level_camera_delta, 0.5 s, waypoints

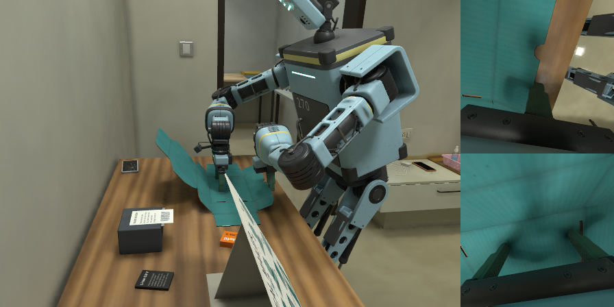R -29 538 1217, -1 100 0, -15 0 99, 108. L 163 523 1146, 14 99 2, 98 -14 14, 0. Base. Camera 1333, 1 33 95, 100 -2 0

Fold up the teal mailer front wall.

R501505501500500499501 L449461483519498516500 B500500500
